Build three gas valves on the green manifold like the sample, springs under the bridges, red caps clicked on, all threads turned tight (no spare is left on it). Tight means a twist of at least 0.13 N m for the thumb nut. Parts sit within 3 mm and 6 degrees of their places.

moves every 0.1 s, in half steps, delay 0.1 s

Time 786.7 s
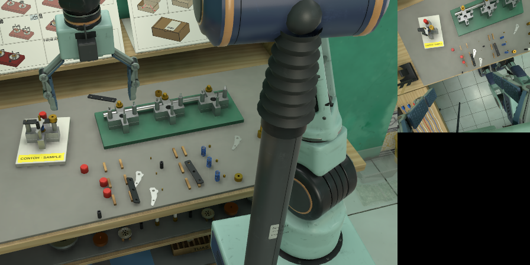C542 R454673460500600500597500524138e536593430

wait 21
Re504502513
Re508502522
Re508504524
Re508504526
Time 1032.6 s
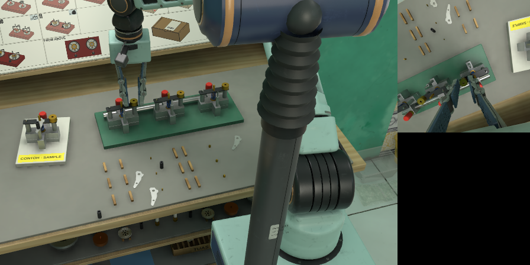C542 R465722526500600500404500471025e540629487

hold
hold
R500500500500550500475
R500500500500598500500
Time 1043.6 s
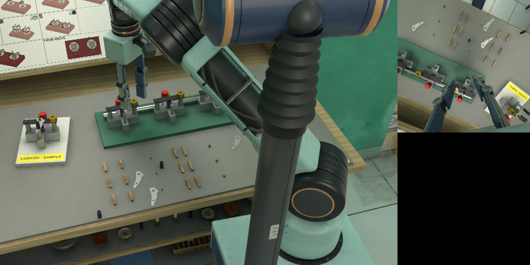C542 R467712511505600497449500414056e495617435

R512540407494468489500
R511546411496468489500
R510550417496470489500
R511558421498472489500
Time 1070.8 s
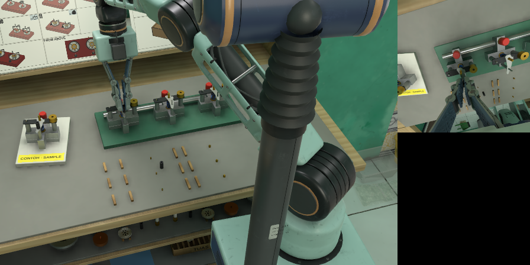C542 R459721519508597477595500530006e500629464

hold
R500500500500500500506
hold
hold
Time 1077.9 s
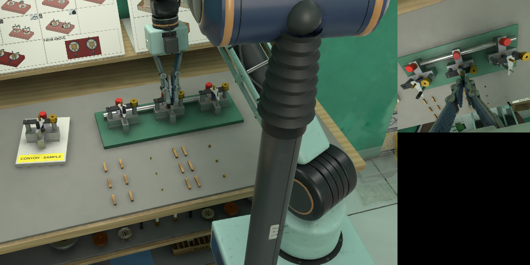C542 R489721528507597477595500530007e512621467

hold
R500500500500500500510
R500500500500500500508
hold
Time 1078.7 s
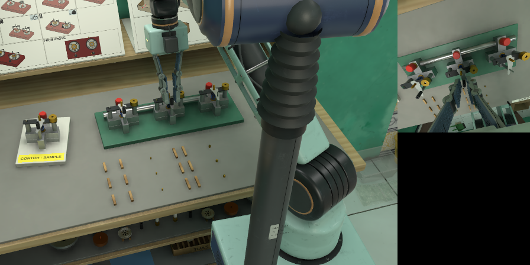C542 R489718528507597477595500530016e513620466

R551470462e523452461
R575490444
R582506435
R582516437
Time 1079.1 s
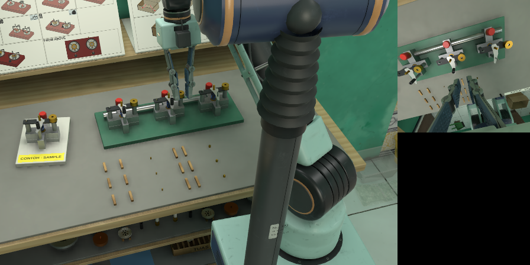C542 R501713519507597477595500530020e520608457

R584520437
R584524437
R584526437
R582528437
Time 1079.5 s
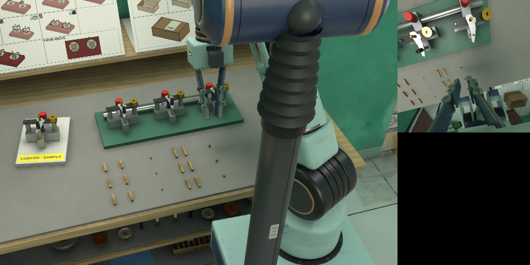C542 R517718507507597477595500530020e527602450

R582530437
R582534437
R579536440
R570536449
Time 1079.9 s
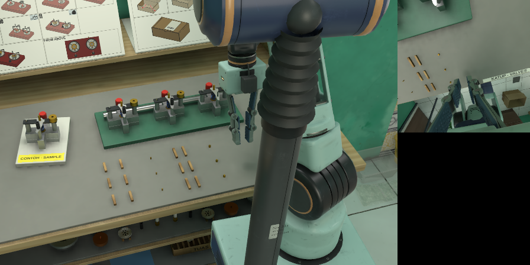C542 R537726491507597477595501530020e537596444

R553536460
R530528477
R512516490
R500506498
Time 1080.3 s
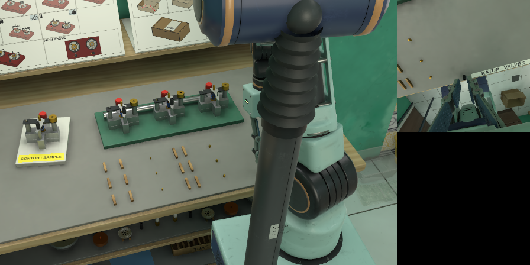C542 R547732483507597477595500530020e539596444

R498502500
hold
hold
R500516500
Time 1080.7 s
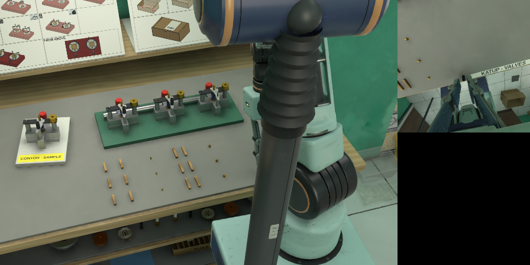C542 R547733483507597477595500530020e538596445

R500532500e480516525
R500532500
R500522500
hold
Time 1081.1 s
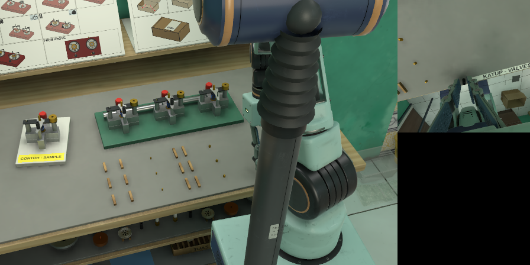C542 R547739483507597477595500530020e535599450

R500502500
hold
R500500500500500500487
hold
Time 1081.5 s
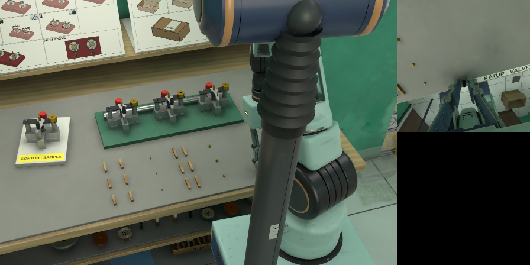C542 R547739483507597477595500530020e535599450

hold
hold
hold
hold
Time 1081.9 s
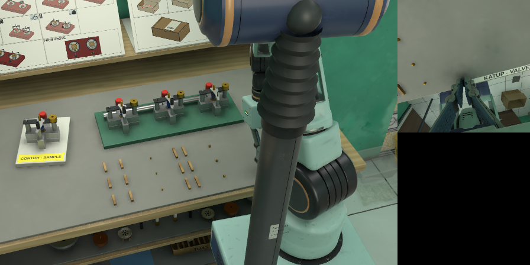C542 R547739483507597477595500530006e535599450

R499488504
R497468508500500500497
R485452526
R471446554
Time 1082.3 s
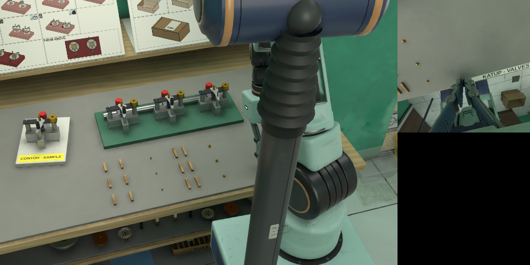C542 R546735484507597477595500530006e536598448

R461448576
R455454584
R453458587
R453462587
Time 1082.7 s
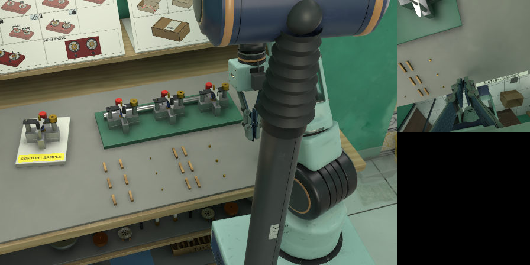C542 R538724501508597477595500530005e534599449

R454464590
R454468592
R452472591e469542550
R452474589e471546552
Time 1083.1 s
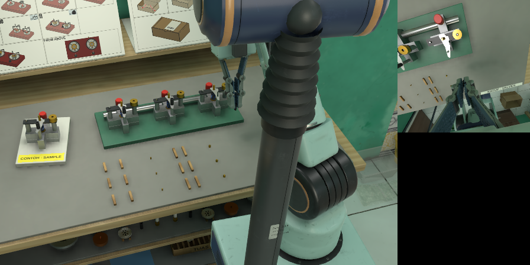C542 R526715523508597476595500530005e527608461

R458484580e477546549
R467498563
R479508539
R491512517
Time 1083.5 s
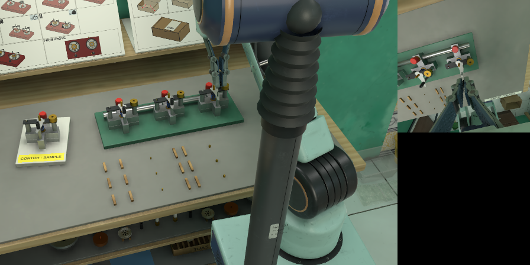C542 R519713537508597476595500530005e523618471

R497510504
R500508500
R500504500
hold
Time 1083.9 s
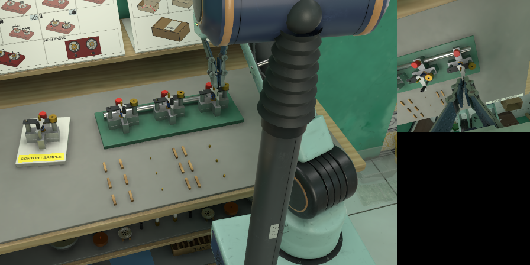C542 R519715537508597477595500530005e523618471

hold
R500504500
R500510500
R500518498
R500524498
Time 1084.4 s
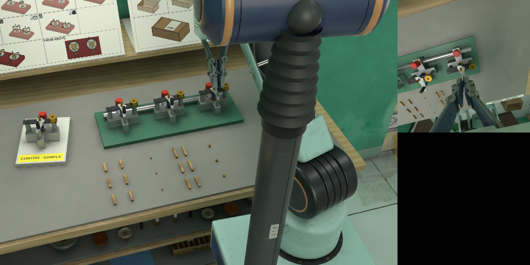C542 R519716537507597477595500530005e523618471

R500522500
R500522500
R500508500
R500502500502500500506
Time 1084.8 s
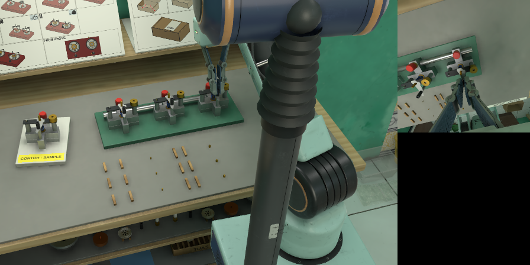C542 R519720537508597477595500530007e522620473

hold
hold
hold
hold
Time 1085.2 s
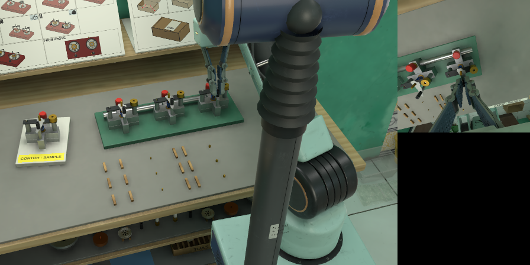C542 R519721537507597477595500530008e522619472

R500500500500500500510
R500500500500500500508
hold
hold
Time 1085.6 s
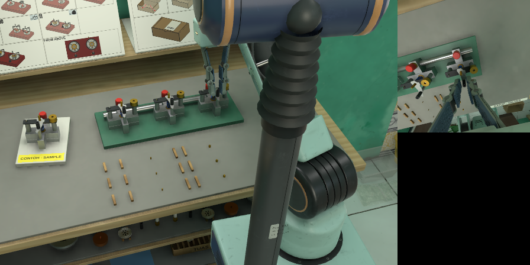C542 R519721537507597477595500530016e522619472

R500488500
R500466498
R504440489504500503524
R509418471511500504500
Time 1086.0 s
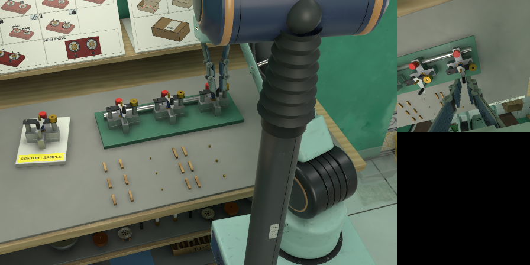C542 R519714536507597478595500530019e524616469

R516410452519500505500
R520414441523500508500
R520438445523500508500
R514468454517500505500
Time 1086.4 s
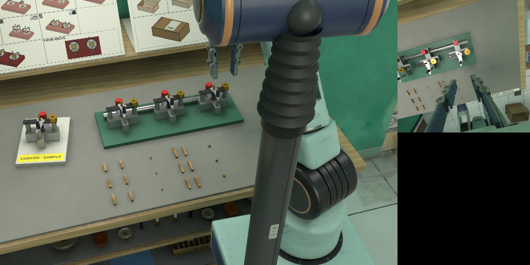C542 R522697526502600493595500530040e531601452

R507492471510500502500
R504502490
R502504500
hold
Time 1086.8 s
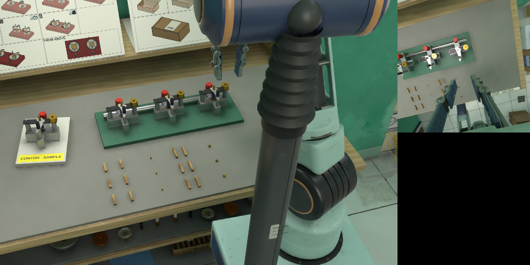C542 R524695521500600500595500530040e538595440

hold
hold
hold
hold
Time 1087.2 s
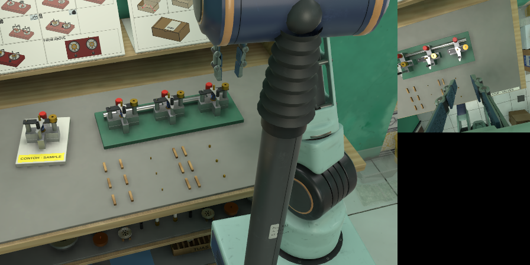C542 R524696521500600500595500530040e538595440

hold
hold
hold
hold
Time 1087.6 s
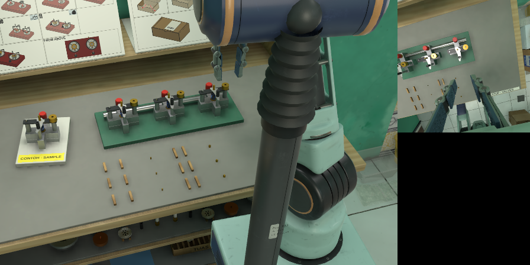C542 R524696521500600500595500530040e538595440

done
